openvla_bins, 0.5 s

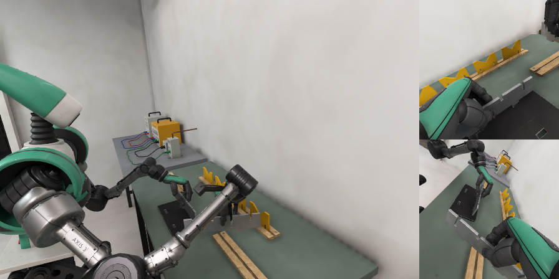R 39 253 724, -2 95 32, -20 -32 93, 1, tips 15 38 124, 20 55 126, 4 53 125, -12 49 122, -28 51 109. L -104 265 974, 29 95 -6, -94 27 -21, 1, tips 15 -38 124, 20 -55 126, 4 -52 125, -12 -49 122, -28 -51 109. Base. Camera 548, -8 -97 -25

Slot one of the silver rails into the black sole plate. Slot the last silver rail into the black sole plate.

117 125 138 121 62 112 0 128 128 128 128 128 128 128 128 128 128 128 128 128 128 128 128 131 128 128 128 128 0 128 128 128 128 128 128 128 128 128 128 128 128 128 128 128 128 128 128
